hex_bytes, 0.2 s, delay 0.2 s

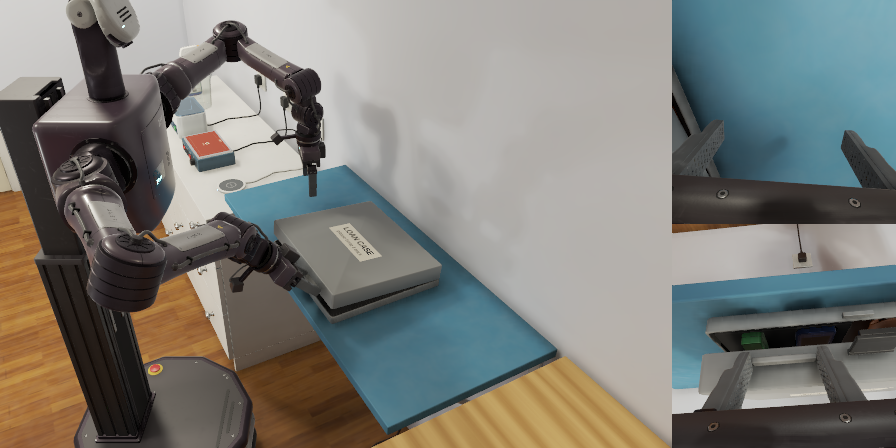R -64 813 992, 61 73 32, -46 0 89, 60. L -75 788 1403, 0 100 1, -18 -1 98, 110. Base. Camera 1700, 0 55 83, 100 0 0

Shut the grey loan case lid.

82F7FB82C8008008007EB80080080080080080000F800800800
